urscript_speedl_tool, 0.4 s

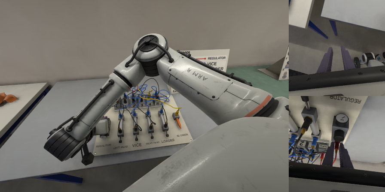R -211 429 262, -9 72 69, -99 0 -13, 16. L -497 315 -140, -17 94 30, 87 0 50, 27. Base. Head -30 45. Camera 510, 0 71 71, 100 0 0

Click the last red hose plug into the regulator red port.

speedl(in_tool([-0.003, 0.000, -0.010, 0.00, 0.00, 0.00]), a=5) # right
rq_move(202) # right
speedl(in_tool([0.000, 0.000, 0.000, 0.00, 0.00, 0.00]), a=5) # left
rq_move(200) # left
set_base([0.000, 0.000, 0.000])
set_head([0.00, 0.00])
